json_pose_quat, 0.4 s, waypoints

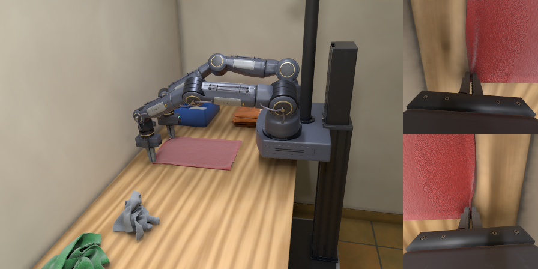R 641 -92 15, -8 1 -100, 100 -3 -8, 5. L 648 167 15, -8 0 -100, -100 3 8, 4. Base. Camera 6 1540 809, 25 -87 -41, -97 -25 -5
{"right": {"position": [0.641, -0.092, 0.015], "rotation": [0.031, -0.716, -0.697, 0.028], "gripper": 0.005}, "left": {"position": [0.648, 0.167, 0.015], "rotation": [0.030, 0.697, -0.716, -0.030], "gripper": 0.004}, "base": [0.000, 0.000, 0.000]}

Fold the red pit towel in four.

{"right": {"position": [0.637, -0.092, 0.014], "rotation": [0.031, -0.716, -0.696, 0.033], "gripper": 0.000}, "left": {"position": [0.645, 0.167, 0.013], "rotation": [0.030, 0.696, -0.717, -0.031], "gripper": 0.000}}
